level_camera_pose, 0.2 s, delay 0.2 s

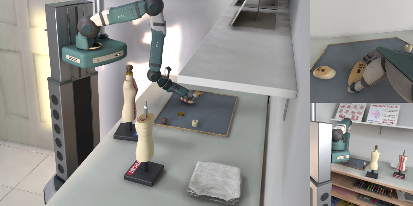R 205 830 1876, 48 73 48, 70 0 -71, 58, tips 15 -3 125, 15 96 126, 6 45 63. Base. Camera 861, 1 42 91, 100 -3 0
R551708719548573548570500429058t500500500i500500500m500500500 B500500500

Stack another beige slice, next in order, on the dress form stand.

R551704719548573548570500429043t500506501i500494501
